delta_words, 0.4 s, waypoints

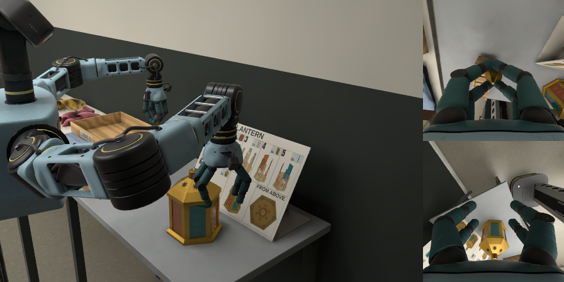R 26 433 802, 0 100 0, -97 0 -25, 55, tips 18 -36 131, 19 36 131, -19 36 131, -19 -36 131. L -213 483 1511, 0 100 0, 81 0 -59, 0, tips 20 2 128, 19 -7 130, -19 -4 128, -19 5 129. Base. Camera 704, 0 35 94, 100 -1 0

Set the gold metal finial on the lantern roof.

R right 0 open 1t500500500i500501500m500500500r500500500 L right 34 up 26 near 92 ccw 37t498473479i500542461m500538464r500460463 B500500500
